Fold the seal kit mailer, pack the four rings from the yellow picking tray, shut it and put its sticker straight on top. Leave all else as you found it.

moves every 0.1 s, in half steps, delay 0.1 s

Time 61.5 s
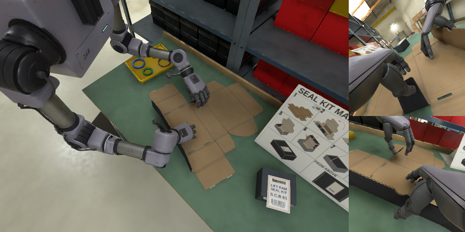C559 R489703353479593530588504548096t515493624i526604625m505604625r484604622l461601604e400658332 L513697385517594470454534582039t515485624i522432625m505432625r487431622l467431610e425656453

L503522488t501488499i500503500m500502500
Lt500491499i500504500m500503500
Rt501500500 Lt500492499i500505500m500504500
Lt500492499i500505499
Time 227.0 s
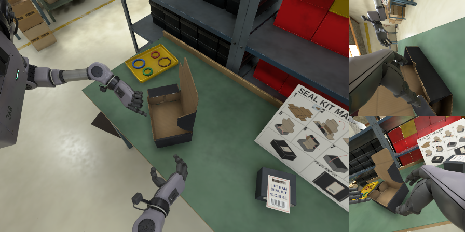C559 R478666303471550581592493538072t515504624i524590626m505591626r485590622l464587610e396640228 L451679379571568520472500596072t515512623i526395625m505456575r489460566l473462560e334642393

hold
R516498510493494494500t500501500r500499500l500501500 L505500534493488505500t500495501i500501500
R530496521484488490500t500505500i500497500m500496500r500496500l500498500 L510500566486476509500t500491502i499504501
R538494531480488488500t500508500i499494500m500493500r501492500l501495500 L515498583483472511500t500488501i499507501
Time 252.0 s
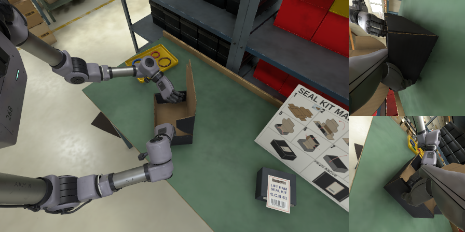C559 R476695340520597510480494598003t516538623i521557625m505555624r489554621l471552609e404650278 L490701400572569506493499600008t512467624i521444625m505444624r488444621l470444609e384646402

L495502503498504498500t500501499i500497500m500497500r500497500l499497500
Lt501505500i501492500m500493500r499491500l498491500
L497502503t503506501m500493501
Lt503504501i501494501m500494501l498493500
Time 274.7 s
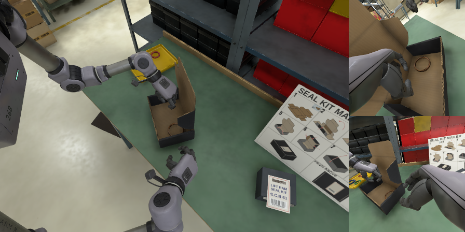C559 R488665312470570565585490551030t515525624i523570625m505569625r487569622l467570609e410644237 L476685385504600497419504559013t515473608i523434609m505457574r489460566l473462559e376648400

L455506597500476500500
L455508595500478500500
L453508594500478500500
L452508598502476500500
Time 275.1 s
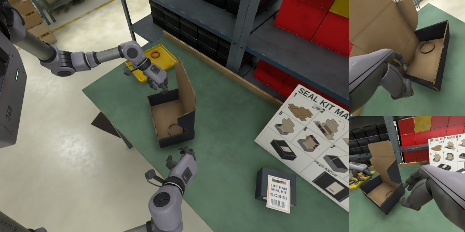C559 R488665312470570565585490551030t515525624i523570625m505569625r487569622l467570609e410644237 L466686406504600498410504544013t515474608i523434609m505457574r489460566l473462559e363641417

L453506594502476500500
L456506593500476500500
L455506597500476500500
L452506598500476500500
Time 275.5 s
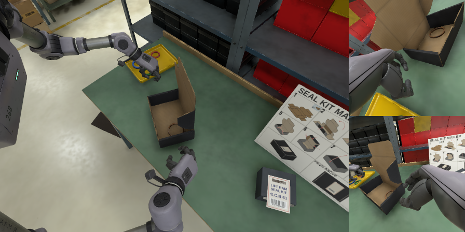C559 R488665312470570565585490551030t515525624i523570625m505569625r487569622l467570609e410644237 L456687427504600498404504527013t515474608i523434609m505457574r489460566l473462559e352629431

L453506596502476498500
L453508596502476500500
L455508597500476500500
L458506589500478500500
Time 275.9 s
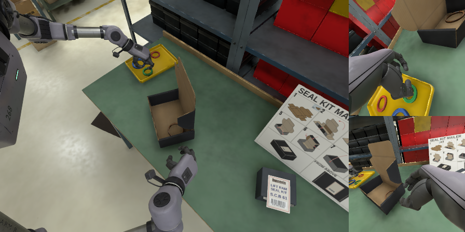C559 R488665312470570565585490551030t515525624i523570625m505569625r487569622l467570609e410644237 L445689448504600499400504509013t515474608i523434609m505457574r489460566l473462559e344617441

L473504558502486500500
L492502517
L500502498
hold
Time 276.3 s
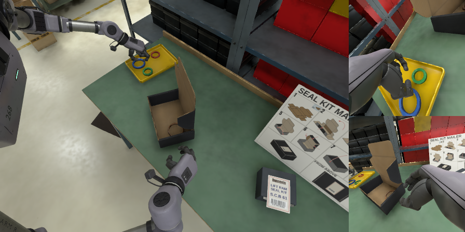C559 R488665312470570564585490551030t515525624i523570625m505569625r487569622l467570609e410644237 L441689458504600500400504501013t515474608i523434609m505457574r489460566l473462559e343614443

hold
hold
L500538500
L500574500
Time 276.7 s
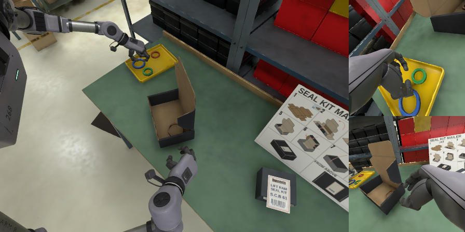C559 R488665312470570564585490551030t515525624i523570625m505569625r487569622l467570609e410644237 L441689458504600500400504501013t515474608i523434609m505457574r489460566l473462559e343614443

L501580494
L500566498
L500548502
L500534500
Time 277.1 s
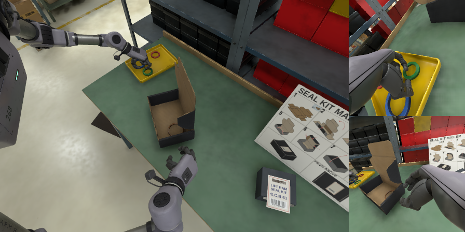C559 R488665312470570564585490551030t515525624i523570625m505569625r487569622l467570609e410644237 L441706458504600500400504501013t515474608i523434609m505457574r489460566l473462559e349628432

L500516500
hold
Lt500498501i500502500
Lt500495501i500505500
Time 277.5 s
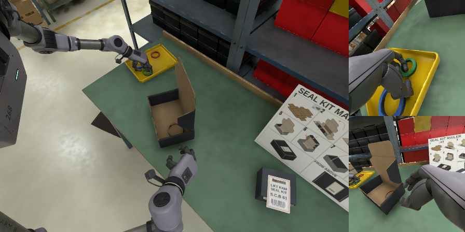C559 R488665312470570564585490551030t515525624i523570625m505569625r487569622l467570609e410644237 L441709458504600500400504501013t516473607i523434609m505457574r489460566l473462559e350629431

hold
Li500505500
Li500505500
Li500505500
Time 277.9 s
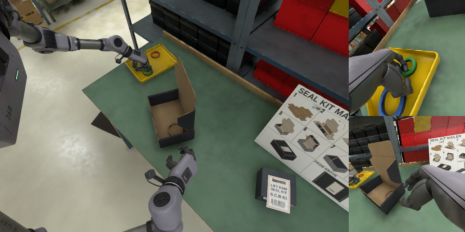C559 R488665312470570565585490551030t515525624i523570625m505569625r487569622l467570609e410644237 L441709458504600500400504501006t516469608i522439610m505457574r489460566l473462559e349629431

Lt500498501i500505500
Lt500497501i500505500
Li500505500
Lt500501501i500501500
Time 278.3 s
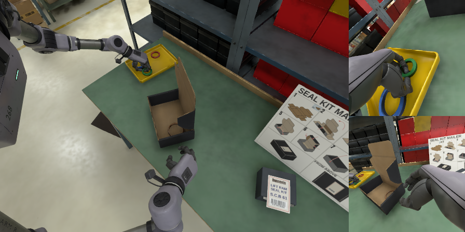C559 R488665312470570565585490551030t515525624i523570625m505569625r487569622l467570609e410644237 L441709458504600500400504501001t516467608i522445610m505457574r489460566l473462559e349629431

Lt500499499i500502498m500500499
Lt500495498i499504497m500500497r500500497l500500498
L498502498t501493497i500506496
L500492498m500500497r500500497l500500497
L500480498t501493498i499507497m500500497r500500497
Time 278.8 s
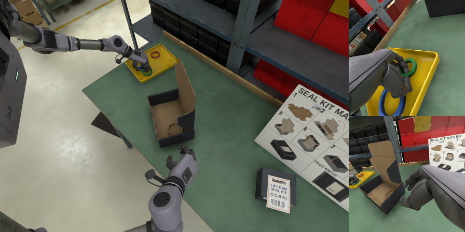C559 R488665312470570564585490551030t515525624i523570625m505569625r487569622l467570609e410644237 L441709458504600500400504501000t516465607i521446609m505457571r489460563l473462557e349629431

L500466502m500500497l500500498
L500454502m500500497r500500497l500500498
L500448500i499507496m500500497r500499497l500500498
L500452500
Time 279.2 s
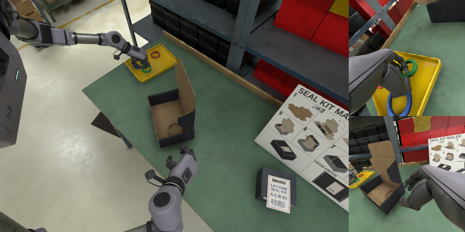C559 R488665312470570565585490551030t515525624i523570625m505569625r487569622l467570609e410644237 L441701458504600500400504501000t515465607i521447610m505456568r489460560l473462555e346625435

L500470500m500500497r500499497l500499498
hold
hold
Lm500499498r500499499l500499498
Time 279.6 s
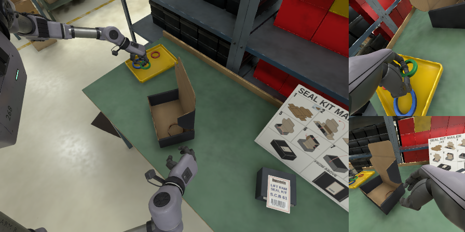C559 R488665312470570564585490551030t515525624i523570625m505569625r487569622l467570609e410644237 L441696458504600500400504501000t515465607i521447610m505456565r488458557l473462553e344619439

L503498495
L522488464500510500500
L541476431500520500500
L551470415500526500500
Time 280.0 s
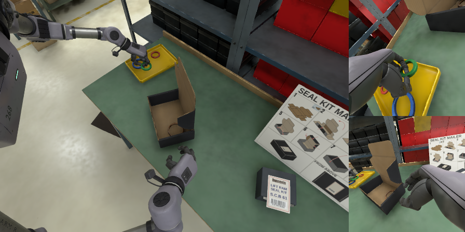C559 R488665312470570564585490551030t515525624i523570625m505569625r487569622l467570609e410644237 L445693450504600500400504508000t515465607i521447610m505455563r488458556l472461551e346622438

L549472416500526500500
L547472416498524500500
L549470414498524500500
L549474414500526500500
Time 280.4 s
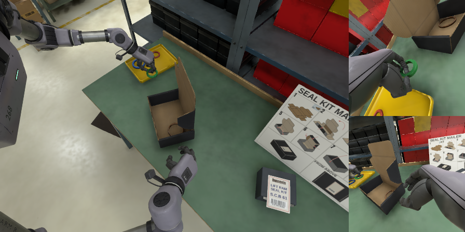C559 R488665312470570564585490551030t515525624i523570625m505569625r487569622l467570609e410644237 L456687431504600499404504527000t515465607i521447610m505455563r488458556l472461551e353629432

L549480412500526500500
L548486410498526502500
L546492410498524502500
L546496412500524500500
